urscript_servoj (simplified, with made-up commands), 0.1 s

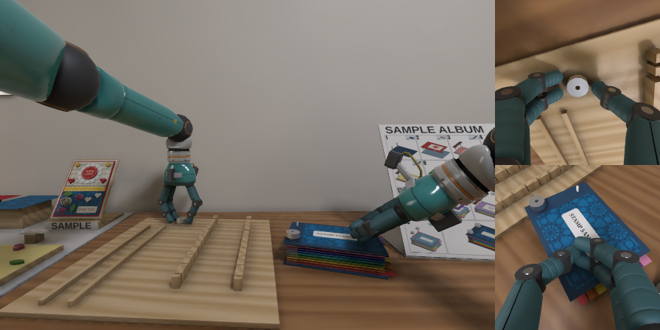R joints 80 13 -24 64 67 -68 47, 625 133 64, 14 76 -63, 98 -18 1, 0, tips 0 -5 145, 12 4 146, -12 4 146. L joints 93 72 -82 39 -74 78 -90, 585 564 25, 1 -1 -100, 24 -97 1, 33, tips 0 25 145, 12 -25 147, -12 -25 146. Torso joints 400. Base. Head 36 4. Camera 172 53 213, 81 58 -8, 58 -81 0
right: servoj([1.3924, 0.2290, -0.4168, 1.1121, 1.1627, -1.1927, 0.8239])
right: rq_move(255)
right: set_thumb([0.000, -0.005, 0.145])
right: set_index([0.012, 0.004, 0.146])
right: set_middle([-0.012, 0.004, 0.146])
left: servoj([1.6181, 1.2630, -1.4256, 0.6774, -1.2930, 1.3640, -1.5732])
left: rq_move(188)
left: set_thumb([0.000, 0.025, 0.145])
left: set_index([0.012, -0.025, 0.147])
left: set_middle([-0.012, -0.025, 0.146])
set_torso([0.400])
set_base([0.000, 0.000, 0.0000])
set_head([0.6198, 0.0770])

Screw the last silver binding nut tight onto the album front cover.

right: servoj([1.3925, 0.2272, -0.4177, 1.1055, 1.1630, -1.1928, 0.8207])
right: set_thumb([0.000, -0.003, 0.145])
right: set_index([0.012, 0.003, 0.146])
right: set_middle([-0.012, 0.003, 0.146])
left: servoj([1.6168, 1.2584, -1.4248, 0.6705, -1.2898, 1.3646, -1.5777])
left: rq_move(216)
left: set_thumb([0.000, 0.015, 0.142])
left: set_index([0.012, -0.016, 0.145])
left: set_middle([-0.012, -0.017, 0.144])
set_base([0.000, 0.000, -0.0001])
